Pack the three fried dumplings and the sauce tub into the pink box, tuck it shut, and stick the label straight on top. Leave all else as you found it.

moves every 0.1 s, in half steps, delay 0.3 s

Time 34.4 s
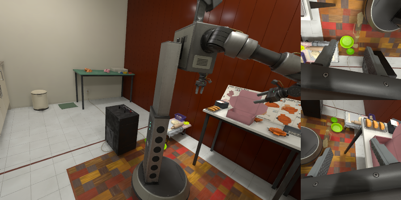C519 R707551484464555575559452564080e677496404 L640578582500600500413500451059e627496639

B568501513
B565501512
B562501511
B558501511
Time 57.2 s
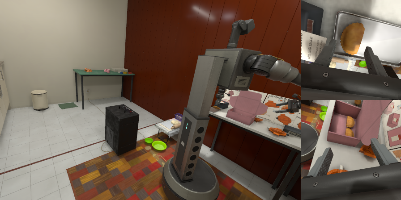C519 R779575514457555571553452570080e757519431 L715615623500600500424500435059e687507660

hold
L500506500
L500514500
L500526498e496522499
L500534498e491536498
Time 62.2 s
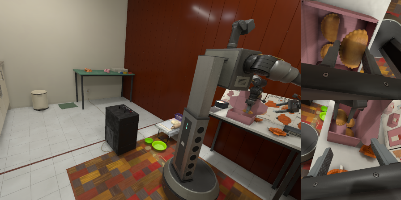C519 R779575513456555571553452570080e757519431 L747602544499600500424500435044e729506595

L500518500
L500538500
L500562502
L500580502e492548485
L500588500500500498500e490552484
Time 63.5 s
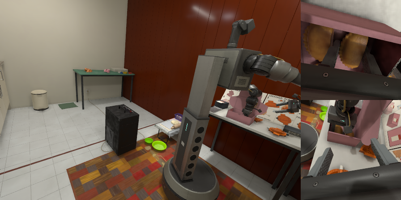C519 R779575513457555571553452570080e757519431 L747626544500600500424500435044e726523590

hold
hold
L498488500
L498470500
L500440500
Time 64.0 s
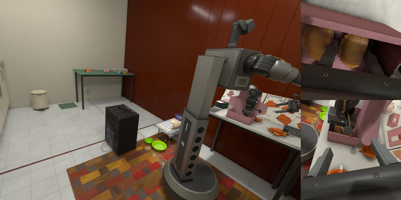C519 R779575513456555571553452570080e757519431 L747627544500600500424500435051e726523589

L500416500
L499400502e515424521
L499394502500500500500
L499388506500496500500
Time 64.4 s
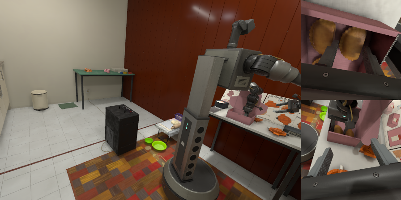C519 R779575513456555571553452570080e757519431 L747616544500600500424500435051e727516593

L499386513500492500500e505416528
Re500500500 L500382516500488500500e500392525
L498380519500488502500e494376520
L498380519500486502500e487372513
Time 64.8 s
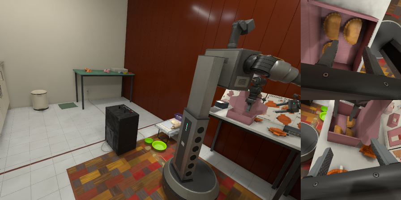C519 R779575513456555571553452570080e757519431 L747596545501600500425501434051e729504597

L498382519500486502500e479386517
L503384522500486502500e472388519
L506390527500486502512e468398520
L518406541500482502500e468422528
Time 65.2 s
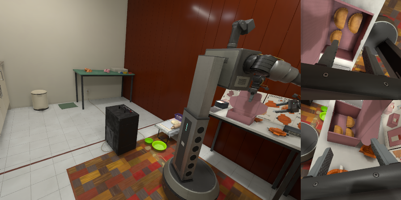C519 R778575513456555571553452570080e757519431 L747568550501600500432501427051e727476602

L532426556500478500500e470444536
L551450576500474500500e471452534
L562472588500472500500e476466530
L565498593500472502500e487494530
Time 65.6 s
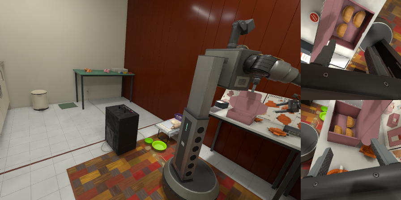C519 R778575513456555571553452570080e757519431 L750548557501600500442501419063e720460608

L564520589500472500500e498520527
L559546583500474500500e508538523
L553564574500476500500
L537586559500480500500
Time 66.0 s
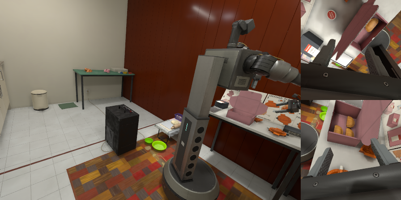C519 R778575513457555571553452570080e757519431 L763546576500600500459500409063e718458614

L522602542501482498500
L511616528501484498500
L507622519501486498500
L504624516500486500500
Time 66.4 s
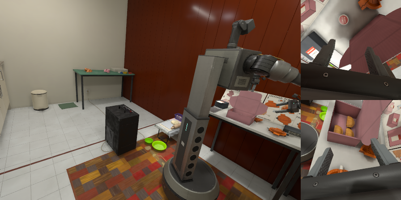C519 R779575513457555571553452570080e757519431 L771562588500600500473500404063e721470617

L504624516500486500500
L504626516500486498500
L504622516501488498500e505584486
L503614512500490498500e504574481
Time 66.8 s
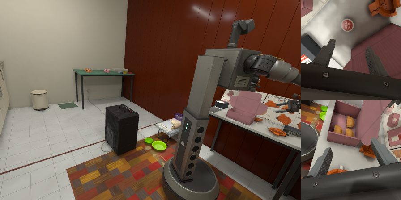C519 R779575513457555571553452570080e757519431 L772586592499600500484500401063e724488617

L502602508500494498500
L501576504
L500550500
L500524498
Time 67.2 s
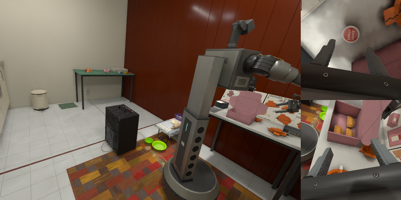C519 R779575514457555571553452570080e757519431 L773607595500600500491500400063e724501615

hold
L500502500
L500502500500498500500
L500502500
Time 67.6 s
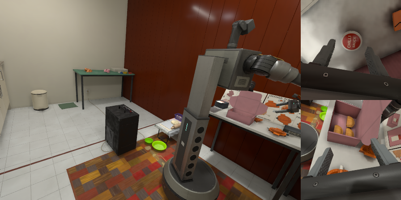C519 R779575513456555571553452570080e757519431 L773615595500600500491500400063e724510612

hold
L500506500
L500514500
L500530498500500500497
L501544498
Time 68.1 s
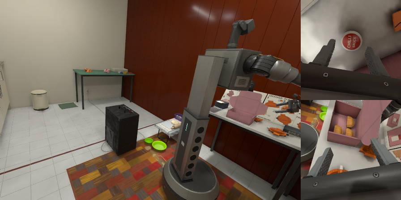C519 R779575513456555571553452570080e757519431 L773615595500600500492500400063e724510612

L502548500e498546476
L502538500500500500497e497542480
L500524500e499526488
L500512500502500500497e497510497
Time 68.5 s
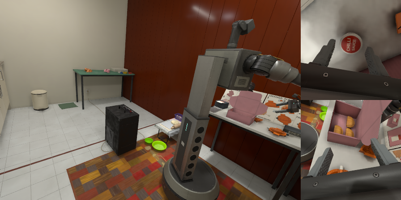C519 R778575513456555571553452570080e757519431 L773622595500600500492500400060e724517608

Le502500500
L500502500500500500497
hold
L500502500500500500497
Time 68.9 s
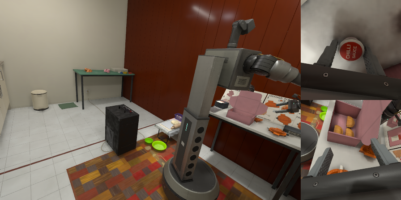C519 R778575514456555571553452570080e757519431 L773626595500600500492500400054e723521606

hold
L500500500500500500497
L500488500
L500472500
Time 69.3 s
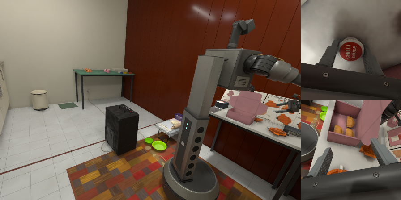C519 R779575513456555571553452570080e757519431 L773626595500600500492500400050e723521606

L500446500
L500424500500504500500
L499408502500520500500
L493406504500538502500
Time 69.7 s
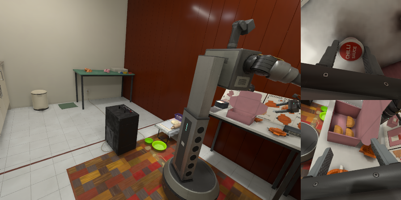C519 R779575513456555571553452570080e757519431 L773623595500600500492500400049e724519608

L473408515500548502500e490410552
L450412524499548502500e477406569
L432414535498546500500
L425414538500544500500
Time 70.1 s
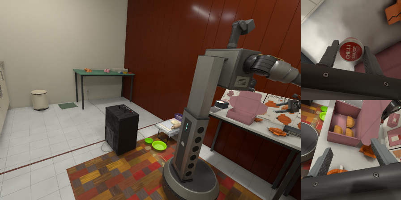C519 R779575513456555571553452570080e757519431 L773605595500600501479501402049e724505616

L421416539500544502500
L423416539500544502500
L422422533499542502500e439424562
L420432525499540502500
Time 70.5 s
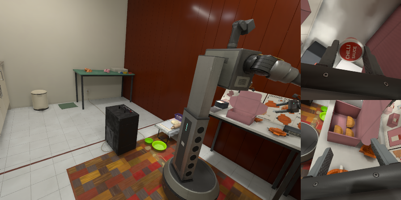C519 R778575514456555571553452570080e757519431 L759585602501600501445501416049e714483635

L413458506500536502500
L408488487500532502500
L405518465500526502500
L407536448499526502500
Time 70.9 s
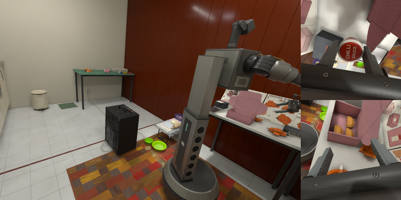C519 R779575513456555571553452570080e757519431 L745571608501600500425501433049e704473644

L425550436499528502500e531524474
L450556430500534502500e550530453
L487560421500542502500
L516566412500550502500
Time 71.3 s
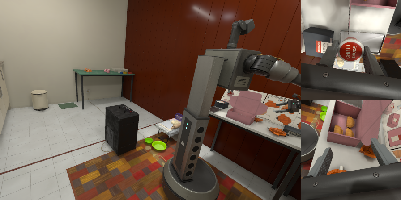C519 R778575514456555571553452570080e757519431 L724573600500600500412500452049e703474646

L534570410500554500500
L536570409500554500500
L536568411498554500500e550550406
L533562416498550499500e540540410
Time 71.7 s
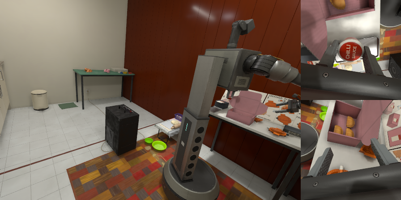C519 R778575513457555571553452570080e757519431 L723586584500600501402500481049e717485631

L526548438500538498500e527530434
L518534457500524498500
L510516481500512500500
hold
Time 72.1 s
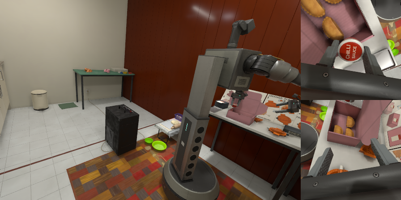C519 R779575513457555571553452570080e757519431 L730599566500600500402499518049e725494613

L500502502
hold
hold
L500512500
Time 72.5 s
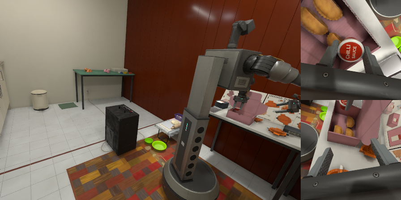C519 R779575513456555571553452570080e757520431 L732602562499600501403499526049e726496610

L500526500
L500548500500500498500
L498566500
L499580502
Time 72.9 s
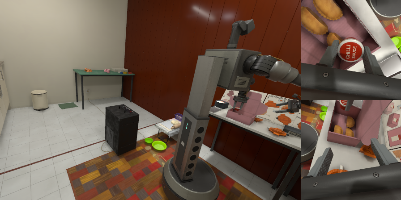C519 R779575513456555571553452570080e757520431 L732603562500600501403499526049e726498610

L500580500
L500564500e487560505
L500544500
L500526502
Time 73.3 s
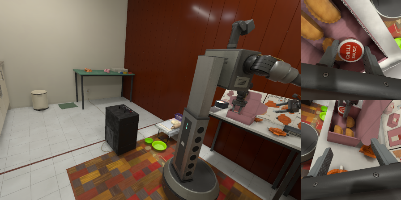C519 R779575513457555571553452570080e757520431 L732616562500600500403500526049e725510609

L500516500498500500507
hold
L500502500
hold
